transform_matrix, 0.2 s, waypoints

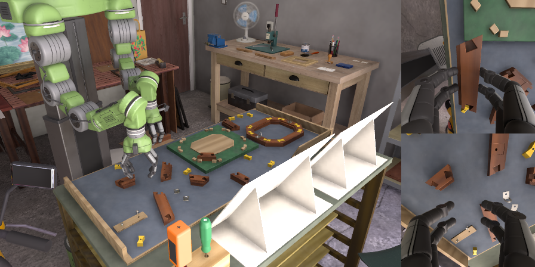R 514 -259 985, 0 0 -100, 85 52 0, 50, tips 18 -33 146, 18 33 146, -18 33 146, -18 -33 146. L 384 -22 970, -1 0 -100, 93 -36 0, 34, tips 18 25 146, 18 -26 146, -18 -25 146, -18 25 146. Base. Camera 1182 -979 1633, -45 77 -46, 87 50 -2
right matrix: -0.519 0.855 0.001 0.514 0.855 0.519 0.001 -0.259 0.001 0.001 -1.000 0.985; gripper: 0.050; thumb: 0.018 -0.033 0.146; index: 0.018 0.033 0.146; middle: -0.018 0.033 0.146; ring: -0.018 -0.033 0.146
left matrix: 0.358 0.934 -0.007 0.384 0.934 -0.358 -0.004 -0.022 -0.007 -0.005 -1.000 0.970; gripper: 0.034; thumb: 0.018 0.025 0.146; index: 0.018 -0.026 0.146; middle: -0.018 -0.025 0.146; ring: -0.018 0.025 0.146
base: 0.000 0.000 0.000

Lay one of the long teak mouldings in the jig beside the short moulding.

right matrix: -0.523 0.852 -0.001 0.515 0.852 0.523 0.002 -0.215 0.003 0.001 -1.000 0.985
left matrix: 0.358 0.934 -0.006 0.439 0.934 -0.358 -0.001 0.005 -0.004 -0.005 -1.000 0.973; gripper: 0.020; thumb: 0.018 0.011 0.142; index: 0.018 -0.006 0.140; middle: -0.018 -0.005 0.140; ring: -0.018 0.005 0.140
